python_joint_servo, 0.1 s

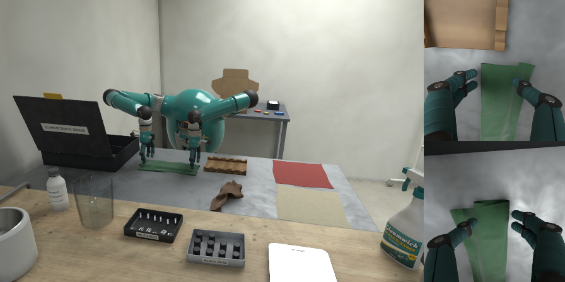R joints 125 60 -88 98 -76 84 63, 526 -125 35, 0 0 -100, -100 -1 0, 59, tips 0 -39 146, 12 38 146, -12 38 147. L joints 136 59 -103 97 -69 74 61, 528 122 35, 1 0 -100, 100 1 1, 59, tips 0 39 145, 12 -37 147, -12 -38 146. Torso joints 370. Base. Camera 1723 395 621, -92 -15 -36, -17 99 3
right.servo_j([2.189, 1.046, -1.529, 1.704, -1.318, 1.459, 1.102])
right.gripper.move(0.059)
right.move_thumb(0.000, -0.039, 0.146)
right.move_index(0.012, 0.038, 0.146)
right.move_middle(-0.012, 0.038, 0.147)
left.servo_j([2.381, 1.023, -1.805, 1.701, -1.196, 1.299, 1.073])
left.gripper.move(0.059)
left.move_thumb(0.000, 0.039, 0.145)
left.move_index(0.012, -0.037, 0.147)
left.move_middle(-0.012, -0.038, 0.146)
torso.move(0.370)
base.move(0.000, 0.000, 0.000)

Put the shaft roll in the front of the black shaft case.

right.servo_j([2.178, 1.044, -1.533, 1.711, -1.329, 1.446, 1.108])
left.servo_j([2.370, 1.020, -1.809, 1.706, -1.207, 1.286, 1.078])
left.gripper.move(0.060)
left.move_index(0.012, -0.038, 0.147)
left.move_middle(-0.012, -0.038, 0.147)
